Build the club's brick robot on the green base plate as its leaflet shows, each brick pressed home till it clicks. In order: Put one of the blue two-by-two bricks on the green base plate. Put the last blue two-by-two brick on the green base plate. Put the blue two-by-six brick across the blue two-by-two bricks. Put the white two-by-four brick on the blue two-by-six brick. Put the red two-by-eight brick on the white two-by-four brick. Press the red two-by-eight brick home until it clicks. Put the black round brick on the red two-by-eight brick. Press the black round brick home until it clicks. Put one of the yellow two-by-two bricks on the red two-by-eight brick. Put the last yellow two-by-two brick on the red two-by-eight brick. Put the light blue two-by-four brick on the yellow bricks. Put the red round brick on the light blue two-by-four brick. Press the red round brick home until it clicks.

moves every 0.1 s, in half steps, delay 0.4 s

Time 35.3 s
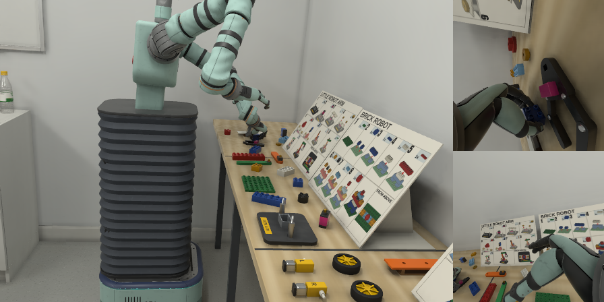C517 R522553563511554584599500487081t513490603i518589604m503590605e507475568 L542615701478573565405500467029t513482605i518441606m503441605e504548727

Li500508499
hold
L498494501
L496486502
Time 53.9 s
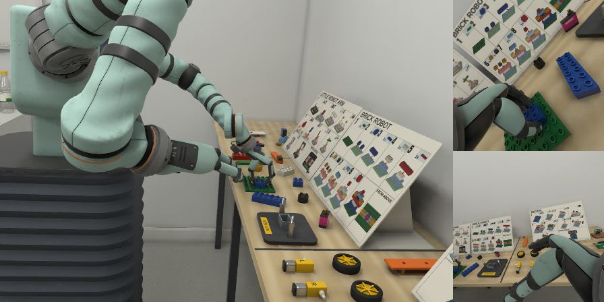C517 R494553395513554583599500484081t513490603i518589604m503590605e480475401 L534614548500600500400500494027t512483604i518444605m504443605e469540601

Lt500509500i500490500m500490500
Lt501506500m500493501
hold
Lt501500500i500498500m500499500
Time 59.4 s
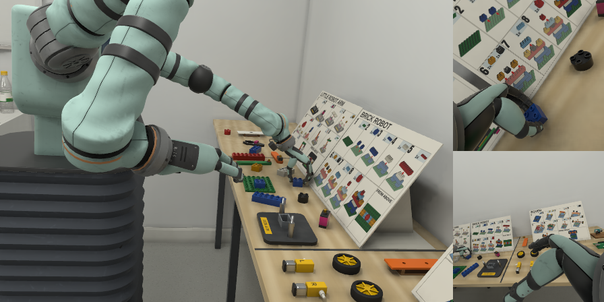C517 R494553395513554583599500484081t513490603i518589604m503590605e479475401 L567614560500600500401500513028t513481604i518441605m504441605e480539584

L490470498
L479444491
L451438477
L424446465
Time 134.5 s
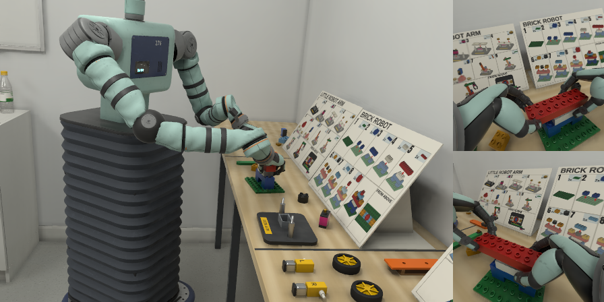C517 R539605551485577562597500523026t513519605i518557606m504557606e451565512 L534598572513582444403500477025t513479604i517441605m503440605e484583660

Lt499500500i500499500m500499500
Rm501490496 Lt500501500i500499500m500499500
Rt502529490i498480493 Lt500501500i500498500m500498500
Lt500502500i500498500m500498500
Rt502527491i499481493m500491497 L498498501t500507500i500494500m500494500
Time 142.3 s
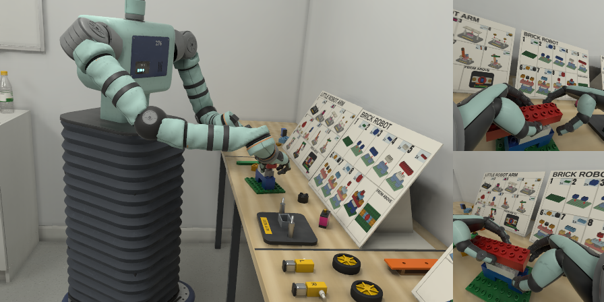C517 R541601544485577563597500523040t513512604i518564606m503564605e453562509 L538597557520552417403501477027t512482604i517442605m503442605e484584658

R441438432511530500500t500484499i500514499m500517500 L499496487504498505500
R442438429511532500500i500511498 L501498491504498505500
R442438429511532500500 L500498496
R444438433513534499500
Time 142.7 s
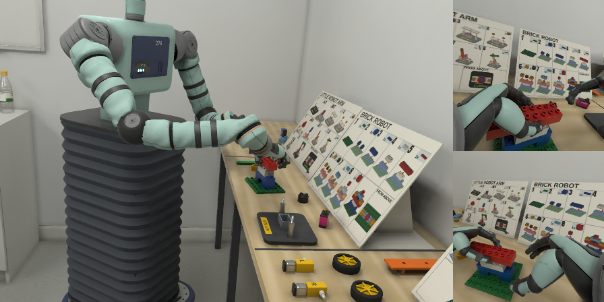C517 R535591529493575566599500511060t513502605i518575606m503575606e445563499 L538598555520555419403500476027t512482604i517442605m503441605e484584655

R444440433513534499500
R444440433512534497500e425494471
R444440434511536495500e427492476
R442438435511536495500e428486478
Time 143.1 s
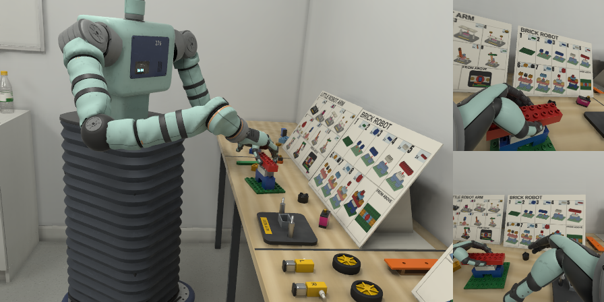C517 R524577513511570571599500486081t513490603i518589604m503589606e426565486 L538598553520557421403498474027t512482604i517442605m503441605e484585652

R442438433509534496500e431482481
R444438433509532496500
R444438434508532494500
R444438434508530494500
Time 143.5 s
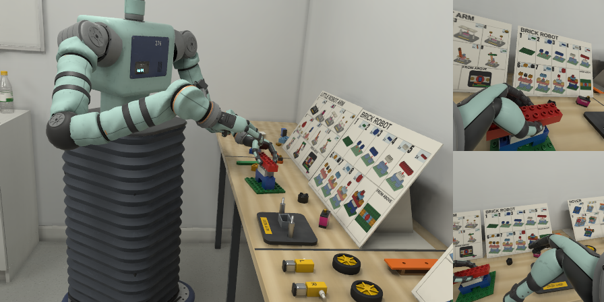C517 R512564498532563570591499459081t513490603i518589604m503589606e409563479 L538598553520557420403498475027t512482604i517442605m503441605e484585652

R448440437507526495500e449474491
R454448443505522496500e458478494
R472468469503514497500
R491486493
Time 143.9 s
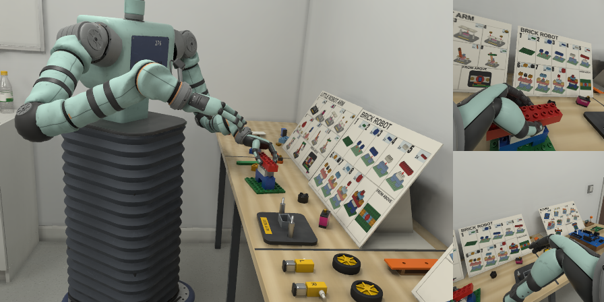C517 R500550482551557564578500437081t513490603i518589604m503589606e394558474 L538598553520557420403498475027t512482604i517442605m503441605e484585652

hold
R501498502
hold
hold
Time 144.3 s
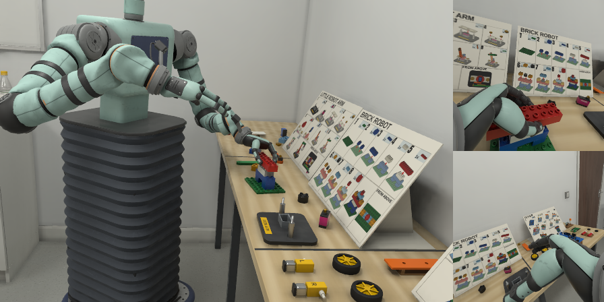C517 R493542472561554558569500428081t513490603i518589604m503589606e384553473 L538598553520557420403498474027t512482604i517442605m503441605e484585652

hold
R498498505 L500498504
hold
R500496504
hold
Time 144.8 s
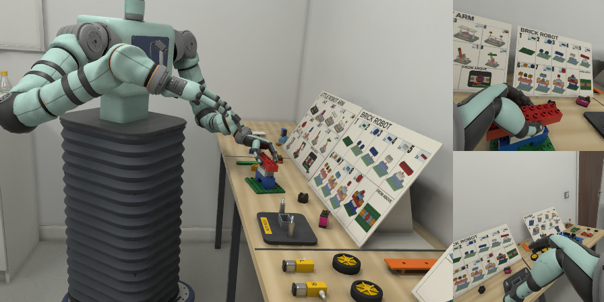C517 R493542472561554558569500428081t513490603i518589604m503589606e384553473 L538598553520557420403498474027t512482604i517442605m503441605e484585652

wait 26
Lt502489498m500503500
hold
hold
hold
L501498502499500498500
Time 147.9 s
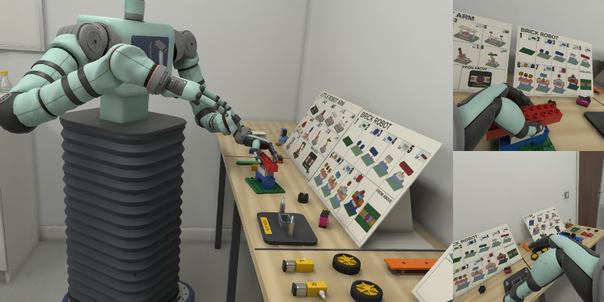C517 R493542473561554558569500428081t513490603i518589604m503589606e384553473 L538598553520557420403498474027t512482604i517442605m503441605e484585652

L500502500497500497500
L500504500497500497500
L501506502
hold
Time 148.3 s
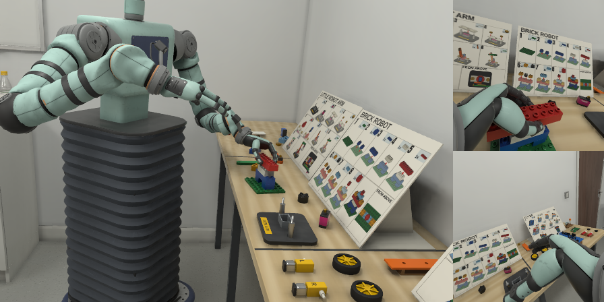C517 R493542473561554558569500428081t513490603i518589604m503589606e384553473 L538598553520557421403498474027t513481605i517442605m503441606e484585652

L499500503
L499500503
hold
hold
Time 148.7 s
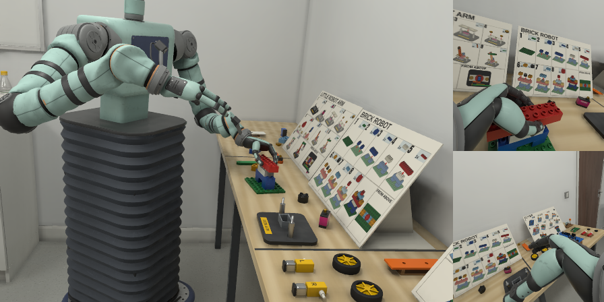C517 R493542473561554558569500428081t513490603i518589604m503589606e384553473 L539599553521556420403499475027t513481605i517442605m503441606e484585652

hold
hold
hold
hold
Lt500490498i500507498
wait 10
Lt499491498i499506499m501503499
Lt500496499i500503499m500501499
Lt500501500i500499500m499500500
Lm499499500
Lt500502500i500498500m500498500
Lt500502500i500498500m500497500
Lt500504500i500496500m500496500
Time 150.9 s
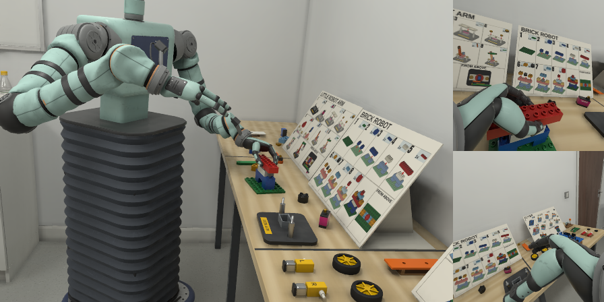C517 R493542473561554558569500428081t513490603i518589604m503589606e384553473 L539599553521556420403499475028t513482604i518441605m504441606e484585652

Lt500504500i500495500m500494500
Lm500496500
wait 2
L499486503505500502500e512496497
L501470502514500503500t499500500e519494488
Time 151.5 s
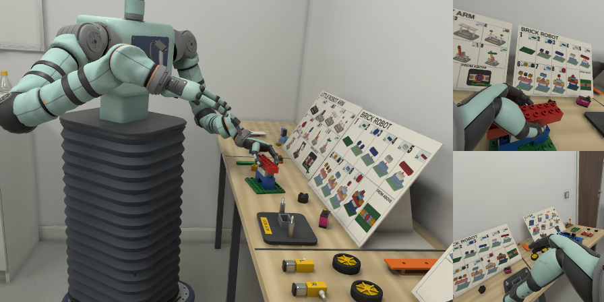C517 R493542473561554558569500428081t513490603i518589604m503589606e384553473 L539600553521556420403499475037t513486605i518437605m503436606e484585652

L500462500519500503500e517496478
L498462501519500505500t500498500i500501500m500502500
L497472503514500503500t500494500i500505500m500506499
L493488505
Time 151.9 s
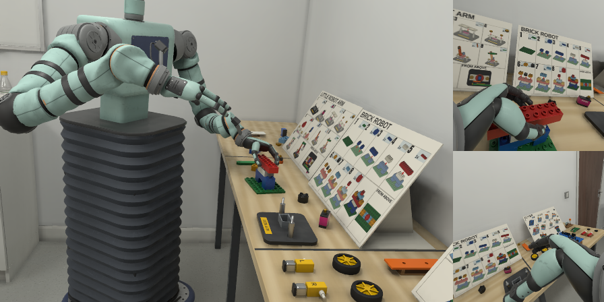C517 R493542473561554558569500428081t513490603i518589604m503589606e384553473 L539599553520557421403499474040t513488605i518435605m503434606e485585652

Lt500495500i500505500m500506500
L498498505500500500500t500496500i500505500m500505500
Lt500496500i500505500m500505500
Lt500496500i500505500m500505500
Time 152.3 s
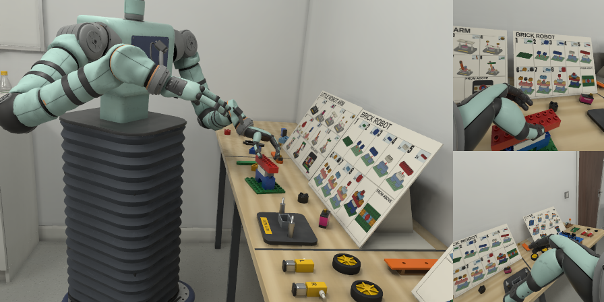C517 R493542473561554558569500428081t513490603i518589604m503589606e384553473 L539592553519567428403500474039t513487605i518435605m503435606e487584647

Lt500495500i500505500m500505500
Lt500495500i500505500m500505500
Lt500495500i500505500m500505500
Lt500495500i500505500m500505500
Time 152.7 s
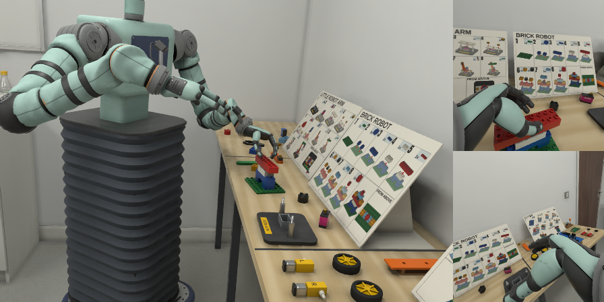C517 R493542473561554558569500428081t513490603i518589604m503589606e384553473 L538592554519568429403500475025t513480605i518442605m503443605e487584648

L499502503t500495500i500505500m500505500
L499508503t500495500i500505500m500505500
L501512502t500495500i500506500m500505500
L501512502t500495500i500506500m500505500
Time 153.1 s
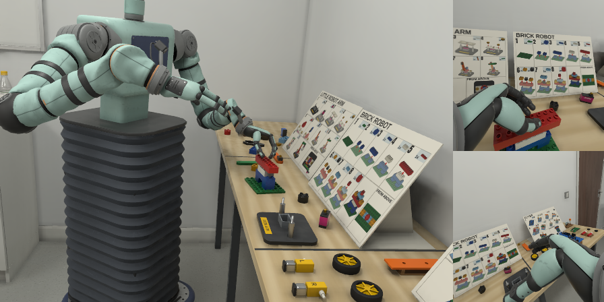C517 R493542473561554558569500428081t513490603i518589604m503589606e384553473 L538592554519568429403500474014t513475605i518448605m503449605e487584648

L500516500t500495500
L500520500t500495499m500500501
L502522499t501487495i499510496m500502499
L504526498t503475488i498518492m500505498
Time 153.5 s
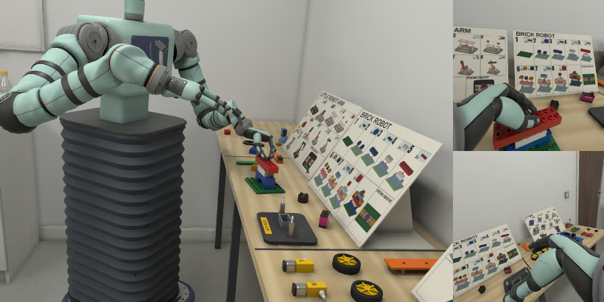C517 R493542473561554558569500428081t513490603i518589604m503589606e384553473 L538593554519568429403500474004t513470605i518453606m503454605e486584648

L499524498t503471484i497521489m500507498
L493520499t506463474i496527482m501510496
Lm501508497
Li497524484
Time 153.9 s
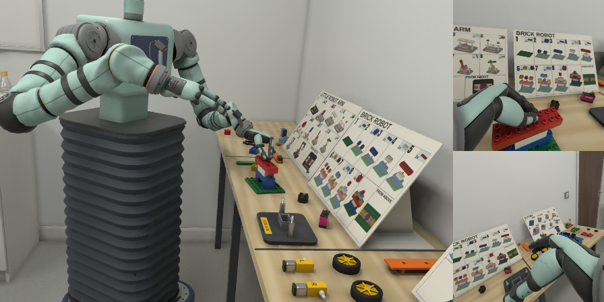C517 R492542473561554558569500428081t513490603i518589604m503589606e384553473 L539595554519567429403501474000t513465604i518457606m504460602e487584648

hold
L498520501
hold
hold
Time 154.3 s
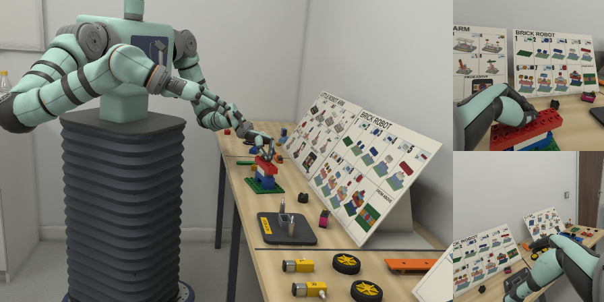C517 R493542473561554558569500428081t513490603i518589604m503589606e384553473 L539595553519567429403501475000t511462603i517464603m504463601e487584648

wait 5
L499504503e505498502
L499490503
L501478502
L499470503
L497478503
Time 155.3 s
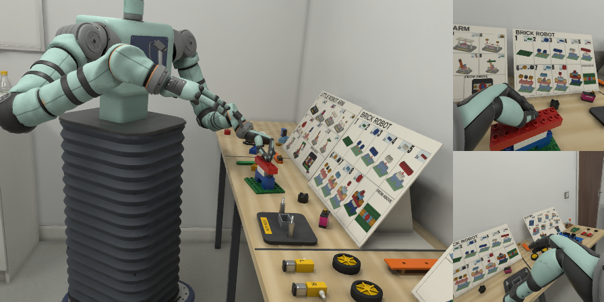C517 R492542473561554558569500428081t513490603i518589604m503589606e384553473 L539595553519567429403501475000t512461603i517464603m504462600e487584648

hold
hold
hold
hold
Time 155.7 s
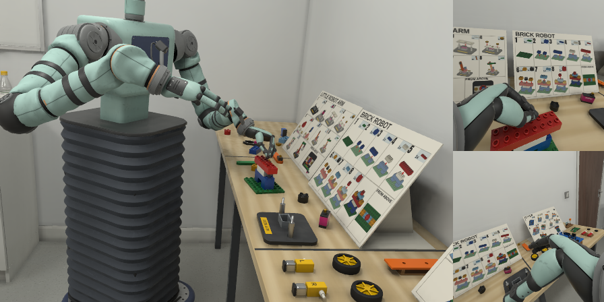C517 R493542473561554558569500428081t513490603i518589604m503589606e384553473 L539593553518568429403500475000t511462603i517464603m504462601e487584647

Lt506471480i498517489m501506498
Lt504477486i499512493m500504500
Lt502484491i500507496m500501501
Lt501492496i501502500m500498503
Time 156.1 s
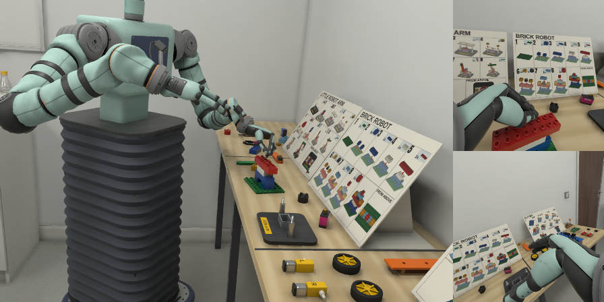C517 R493542473561554558569500428081t513490603i518589604m503589606e384553473 L539591553519568429403500474000t511462603i517464603m504462601e487584647

Lt501501499i504497501m500496503
Lt501503500i505497502m500497503
Li503498501m499497502
hold
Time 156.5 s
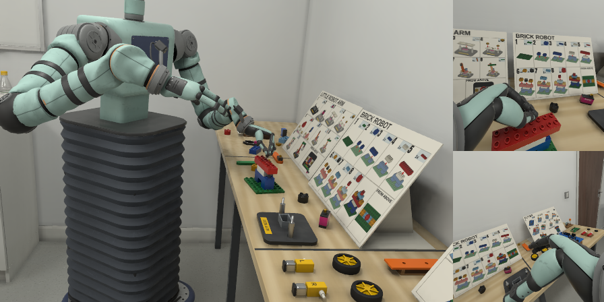C517 R493542473561554558569500428081t513490603i518589604m503589606e384553473 L539591553519568429403500474000t510462603i516463603m503462602e487584647

hold
hold
Lt501486493i498509496m501505497
Lt503473483i496519489m502510493
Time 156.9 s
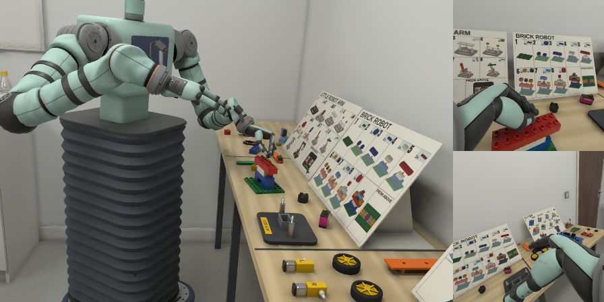C517 R493542473561554558569500428081t513490603i518589604m503589606e384553473 L539591553519568429403500474000t511463602i520460605m502458605e487584647

Lt505467477i495522486m501513492
Lt502477485i498512493m500511494
Lt499485491i501508497m496508497
Lt497492495i502502500m496504500
Lt496499498i503498501m496501501
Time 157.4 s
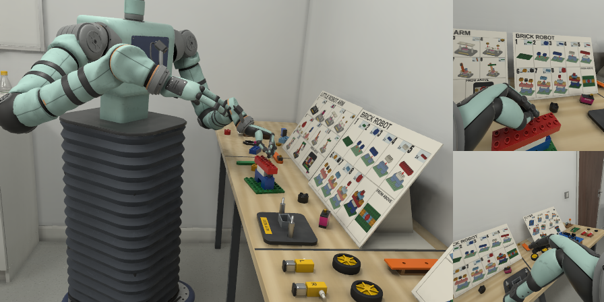C517 R493542473561554558569500428081t513490603i518589604m503589606e384553473 L539591553519568429403500474000t512457599i518465602m505457605e487584647

Lt498508502i505495502m501499501
Li502494503
hold
Lt497505502
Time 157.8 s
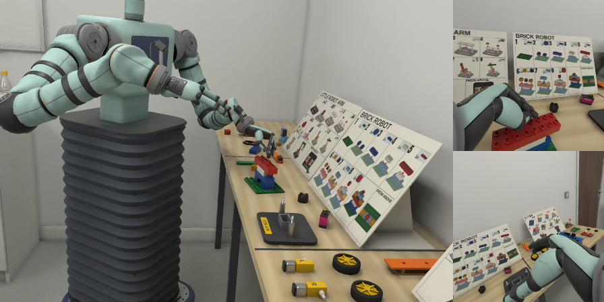C517 R493542473561554558569500428081t513490603i518589604m503589606e384553473 L539591553519568429403500474000t510456599i518464603m501458605e487584647

hold
Lt496505502
hold
L499494503
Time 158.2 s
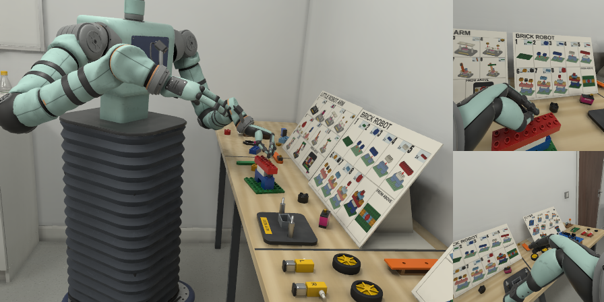C517 R493542473561554558569500428081t513490603i518589604m503589606e384553473 L539591553519568429403500474000t511459599i521460605m502458605e487584647

L501472502500502500500t496511503i500495501m499494501
L506452498500504500500t496523503i500484503m500481501e520490490
L527448482502514499500t498528502i499474502m500476501
L552454463503526501500t500522501i499478500m501483500
L564470451503532501500t502513500i498486498m501488499
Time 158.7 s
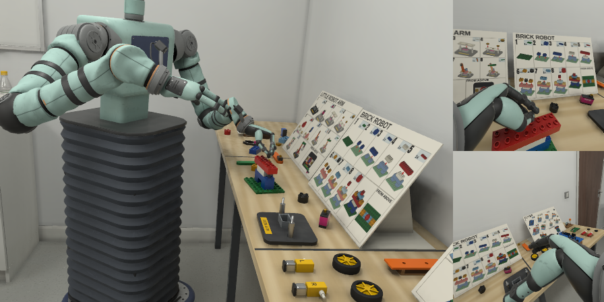C517 R493542473561554558569500428081t513490603i518589604m503589606e384553473 L539590553518568429403500475000t510462600i522458605m502457606e487584647

L566490451503534501500t503505500i498494498
L562514457503534501500e570444492
L554534462502534499500t502500501i498499500e560448492
L543554473502534499500m501500500
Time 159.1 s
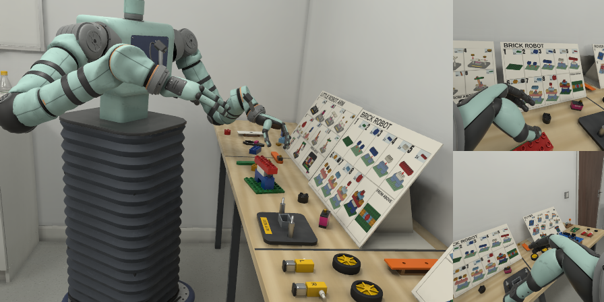C517 R493542473561554558569500428081t513490603i518589604m503589606e384553473 L546580547508569428401500488040t507488603i521435607m502435607e497579643

L530566483502532499500t502499501i499500500
L520568491500528500500
L512564497500524500500
L507550501501516497500
